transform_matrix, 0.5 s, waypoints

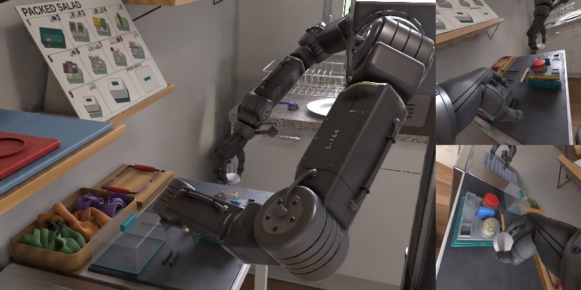R 396 -187 129, -1 -1 -100, 65 76 -1, 36, tips 13 14 104, 21 62 105, 6 63 105, -9 35 48, -18 34 43. L 424 116 145, -15 -37 -92, -63 75 -20, 36, tips 13 -6 104, 13 -72 105, 5 -36 62, -8 -34 55, -18 -33 50. Base. Camera 159 960 684, 22 -90 -37, -97 -23 1
right matrix: -0.764 0.645 -0.014 0.396 0.645 0.764 -0.006 -0.187 0.007 -0.014 -1.000 0.129; gripper: 0.036; thumb: 0.013 0.014 0.104; index: 0.021 0.062 0.105; middle: 0.006 0.063 0.105; ring: -0.009 0.035 0.048; little: -0.018 0.034 0.043
left matrix: -0.765 -0.627 -0.146 0.424 -0.545 0.752 -0.370 0.116 0.342 -0.204 -0.917 0.145; gripper: 0.036; thumb: 0.013 -0.006 0.104; index: 0.013 -0.072 0.105; middle: 0.005 -0.036 0.062; ring: -0.008 -0.034 0.055; little: -0.018 -0.033 0.050
base: 0.000 0.000 0.000

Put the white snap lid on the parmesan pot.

right matrix: -0.652 0.759 -0.002 0.384 0.759 0.652 0.004 -0.135 0.004 0.001 -1.000 0.132; gripper: 0.021; thumb: 0.015 0.037 0.098; index: 0.019 0.050 0.102; middle: 0.005 0.050 0.101; ring: -0.009 0.036 0.047; little: -0.018 0.035 0.043
left matrix: -0.766 -0.627 -0.145 0.423 -0.545 0.752 -0.370 0.116 0.341 -0.204 -0.918 0.145; thumb: 0.013 -0.005 0.104; middle: 0.005 -0.036 0.061; ring: -0.009 -0.034 0.055
